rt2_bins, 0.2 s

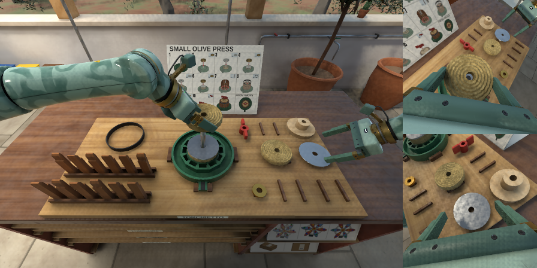R 495 -432 95, 25 59 -77, 92 -39 0, 110. L 499 -3 230, 30 -57 -77, -88 -47 1, 103. Base. Head 0 48. Camera 138 -1 553, 67 0 -74, 0 -100 0

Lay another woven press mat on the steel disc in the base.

0 129 132 120 128 128 128 0 128 129 119 128 128 128 38 128 128 128 128 128
